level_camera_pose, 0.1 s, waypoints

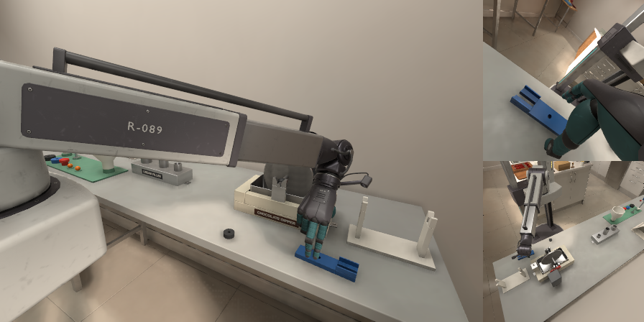R 202 363 479, 0 100 1, -54 1 -84, 83, tips 15 -2 122, 24 96 121, 6 97 123, -9 31 78, -18 32 70. Base. Camera 416, 1 31 95, 100 -3 0
R550591370500600501446501416083t500500500i500500500m500500500r500500500l500500500 B500500500

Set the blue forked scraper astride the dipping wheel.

R550592370500600501445500416084t500501500i500499501m500499500l501499500 B500499500
